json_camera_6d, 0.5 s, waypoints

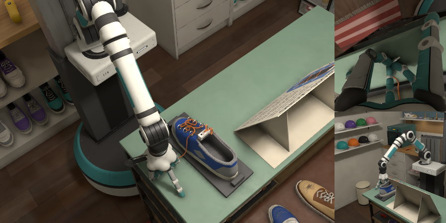R -15 202 1228, 9 58 81, 60 -68 42, 3, tips 0 -8 133, 102 -33 138, 7 8 133, -6 8 133, -106 -34 136. Base. Camera 1114, -8 -58 -81
{"arm": {"position": [-0.015, 0.202, 1.228], "rotation": [-0.797, -0.447, 0.406, 0.597, -0.681, 0.424], "gripper": 0.003, "thumb": [0.000, -0.008, 0.133], "index": [0.102, -0.033, 0.138], "middle": [0.007, 0.008, 0.133], "ring": [-0.006, 0.008, 0.133], "little": [-0.106, -0.034, 0.136]}, "base": [0.000, 0.000, 0.000]}

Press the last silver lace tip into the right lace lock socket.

{"arm": {"position": [-0.018, 0.193, 1.220], "rotation": [-0.798, -0.451, 0.401, 0.598, -0.682, 0.421], "gripper": 0.000, "thumb": [0.000, -0.004, 0.130], "index": [0.102, -0.033, 0.138], "middle": [0.003, 0.004, 0.130], "ring": [-0.002, 0.004, 0.130], "little": [-0.102, -0.034, 0.139]}, "base": [0.000, 0.000, 0.000]}
